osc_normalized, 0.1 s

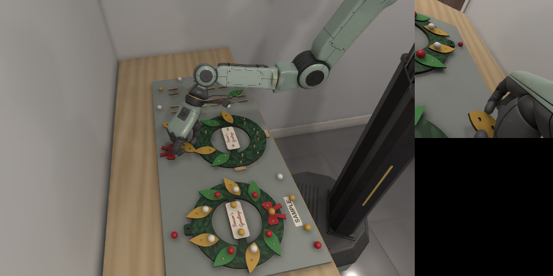R 588 323 923, 2 2 -100, 37 93 3, 18, tips 22 30 129, 23 81 131, 8 53 78, -14 51 69. Base. Camera 310 901 1636, 23 -65 -72, -95 -30 -3

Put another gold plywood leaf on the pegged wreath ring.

[-0.014, -0.086, -0.001, 0.000, -0.003, 0.185, 0.95, 0.000, 0.000, 0.000, 0.000, 0.000, 0.000, 0.000, 0.000, 0.000, 0.000, 0.000, 0.000, 0.000, 0.000, 0.000]
